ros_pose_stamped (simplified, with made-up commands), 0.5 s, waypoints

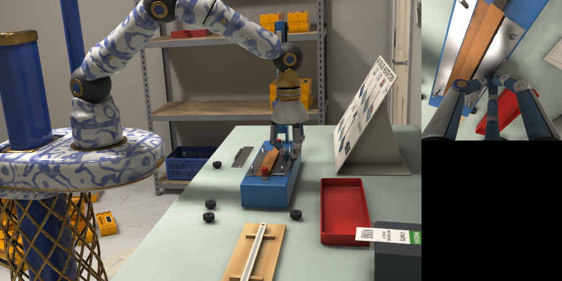R 603 0 954, 0 0 -100, 100 1 0, 0, tips 0 -9 146, 7 5 145, -4 5 146. Base. Camera 764 -1236 1367, -28 92 -28, 96 27 -7
pose: {position: {x: 0.6034, y: -0.0002, z: 0.9540}, orientation: {x: 0.705, y: 0.709, z: 0.000, w: 0.001}}
gripper: {position: 0.0000}
thumb: {thumb_x: 0.0000, thumb_y: -0.0089, thumb_z: 0.1455}
index: {index_x: 0.0065, index_y: 0.0052, index_z: 0.1446}
middle: {middle_x: -0.0039, middle_y: 0.0051, middle_z: 0.1456}
base: {forward: 0.0000, left: 0.0000, turn_left: 0.000}

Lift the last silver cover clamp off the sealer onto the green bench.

pose: {position: {x: 0.6034, y: -0.0008, z: 0.9772}, orientation: {x: 0.703, y: 0.711, z: 0.000, w: 0.000}}
gripper: {position: 0.0165}
thumb: {thumb_x: 0.0000, thumb_y: 0.0110, thumb_z: 0.1333}
index: {index_x: -0.0153, index_y: -0.0088, index_z: 0.1277}
middle: {middle_x: 0.0181, middle_y: -0.0099, middle_z: 0.1266}
base: {forward: 0.0000, left: 0.0002, turn_left: 0.000}
